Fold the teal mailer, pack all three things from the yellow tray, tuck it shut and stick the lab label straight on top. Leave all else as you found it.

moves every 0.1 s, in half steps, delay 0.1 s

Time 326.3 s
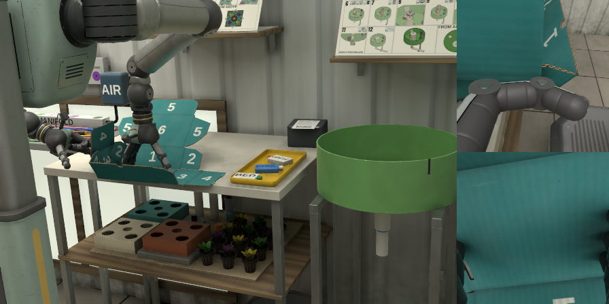C517 R425636679499600501410499544126t500424645i523574647m500574647r477574647e477524644 L384624679586537465461504408126t500597632i523522599m500420644r477432650e266542681

Rm500497501 L515524519494500493500
Rt500507502m500497500 L513514511495500497500
L507506504498500499500
Lm500499498
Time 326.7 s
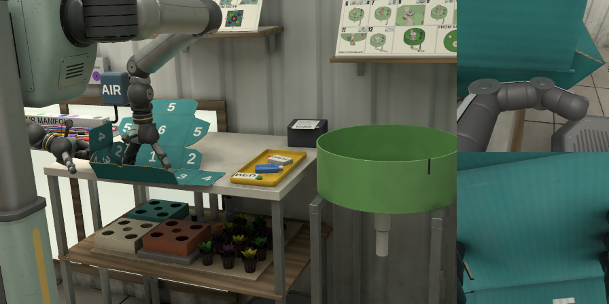C517 R425636679499600501410499544126t500424645i523574647m500574646r477574647e477524644 L386629683588531463461502408126t500597632i523522599m500420644r477432650e272549683

Lm500496496
Ri500495501 Lm500495496
hold
Rt500508503 Lm500500501
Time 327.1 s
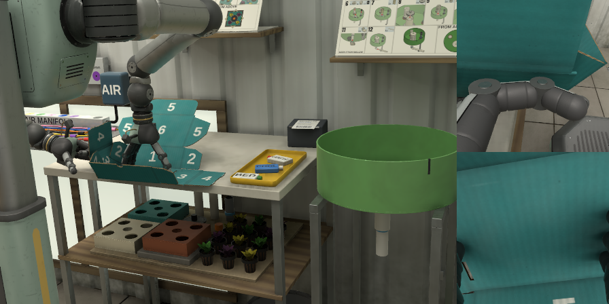C517 R425636679499600501410499544126t500424645i523574646m500574646r477574647e478524644 L386629683588531463461502408126t500597632i523522599m500416641r477432650e273549684

Ri500495502m500497502 Lm500505504
L502500501t500502498m500502502
L508500506m500503502
L514502517500502500500t500501499m500505503
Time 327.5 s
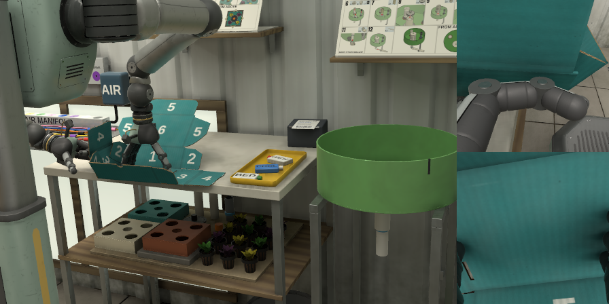C517 R425636679499600501410499544126t500424645i523574646m500574647r477574647e477524644 L386629683588531464461502408126t500598631i523522599m500417643r477432650e273549684

Rr500499500 L520502534500506500500m500506503
L523502546500508500500t500499501
L525500554500508500500m500500499
Rt500508504r500500501 L525500556500510500500m500498498
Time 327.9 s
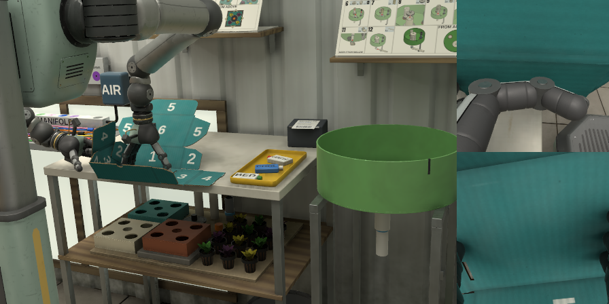C517 R425636679499600501410499544126t500424645i523574646m500574647r477574646e477524644 L391630691586531460458502409126t500598631i523522599m500423646r477432650e278551687

L523500548500514500500m500497498
Ri500495503 L526500533500514502500t500501499
Rr500499500 L530498514500510502500m500499500
L528498498500506500500i500500501
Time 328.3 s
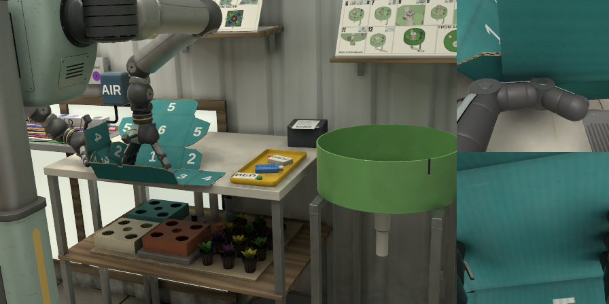C517 R425636679499600501410499544126t500425645i523574647m500574647r477574647e477524644 L397630700582531452449502414126t500598631i523522599m500420644r477432650e291553694

Rt500507503 L521500491500504500500t500500501m500499500
L512500491t500499501i500500502
L505502487503500497500
Ri500495501 L500506482506498492500
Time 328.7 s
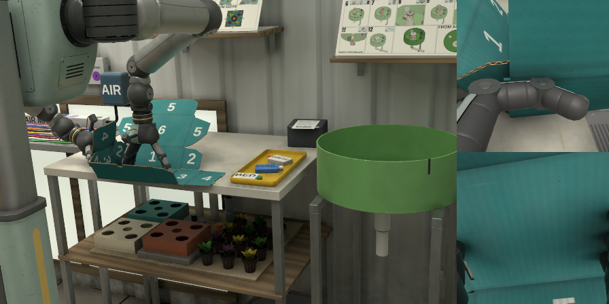C517 R425636679499600501410499544126t500425645i523574647m500574647r477574647e477524644 L399630699581531450447502415126t500598631i523522600m500419644r477432650e293553695

Rt500507502 L494510473509494488500t500501499
L493510463510492483500i500499499e472516478
L494508456504488483500
Rm500497501 L500504455498484484500t500500501i500499498m500503501
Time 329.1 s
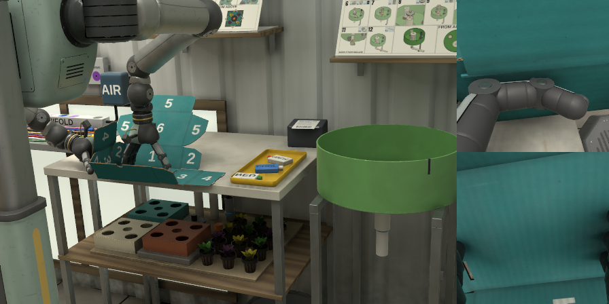C517 R425636679499600501410499544126t500424645i523574646m500574647r477574646e477524644 L398632693586525456452513413126t500598631i523522599m500418643r477432650e288556691

L504500462497482486500m500505502
L505498470496482491500m500506503
L506496480493484497500i500501502
R503518493500502498500 L507492486490490500500t500501499i500501501m500503502r500505502
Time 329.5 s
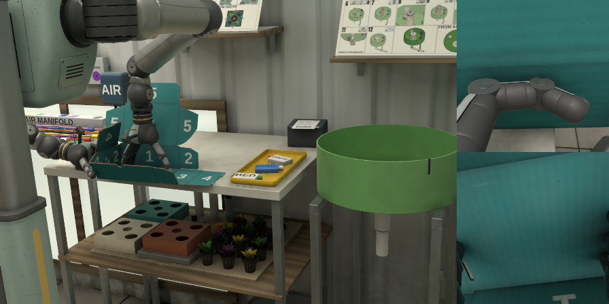C517 R425636679499600501410499544126t500424645i523574646m500574647r477574646e478524644 L398632687593516468465514407126t500598631i523521598m500420644r477426647e282560684

R503518495 L506492488490496502500t500499500i500501501
L504492491492500502500
hold
hold
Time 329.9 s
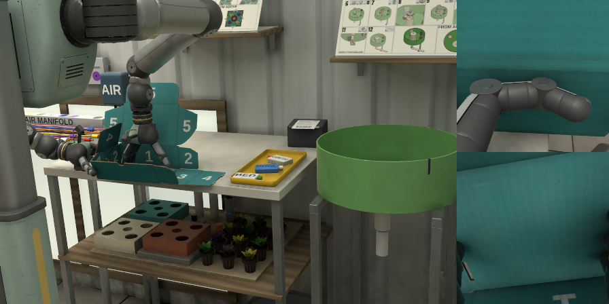C517 R425636679499600501410499543126t500424645i523574646m500574646r477574646e478524644 L399631687594515469468508406126t500598630i523522598m500420644r477425647e280561682

L504498491498500500500t500495504i500499502m500499499r500505502
Li500498503m500498498
Rt500508503i500495502 Li500498504m500498498
Rr500499501 Lt500496504
